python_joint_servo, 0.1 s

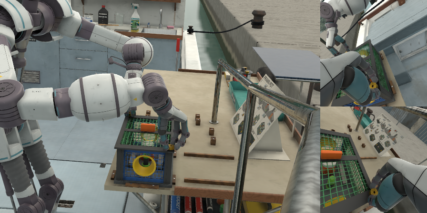R joints 68 52 -52 86 88 -68 -31, 750 -310 1045, -2 -2 -100, 58 82 -2, 16, tips 21 41 153, 30 78 154, 5 77 153. L joints 73 38 -72 123 65 -66 11, 512 -51 1046, 1 1 -100, -36 93 1, 16, tips 23 -41 152, 31 -77 154, 5 -78 154. Torso joints 552. Base. Camera 1020 -1632 1659, -22 92 -33, 97 25 6
right.servo_j([1.190, 0.911, -0.913, 1.495, 1.537, -1.189, -0.547])
right.gripper.move(0.016)
right.move_thumb(0.021, 0.041, 0.153)
right.move_index(0.030, 0.078, 0.154)
right.move_middle(0.005, 0.077, 0.153)
left.servo_j([1.275, 0.670, -1.252, 2.146, 1.128, -1.149, 0.187])
left.gripper.move(0.016)
left.move_thumb(0.023, -0.041, 0.152)
left.move_index(0.031, -0.077, 0.154)
left.move_middle(0.005, -0.078, 0.154)
torso.move(0.552)
base.move(0.000, 0.000, 0.000)

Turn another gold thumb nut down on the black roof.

right.servo_j([1.138, 0.953, -0.895, 1.639, 1.263, -1.094, -0.042])
right.gripper.move(0.002)
right.move_thumb(0.023, 0.055, 0.148)
right.move_index(0.029, 0.069, 0.152)
right.move_middle(0.006, 0.074, 0.152)
left.servo_j([1.335, 0.657, -1.285, 2.029, 1.463, -1.111, -0.317])
left.gripper.move(0.001)
left.move_thumb(0.023, -0.053, 0.148)
left.move_index(0.030, -0.069, 0.151)
left.move_middle(0.006, -0.073, 0.152)
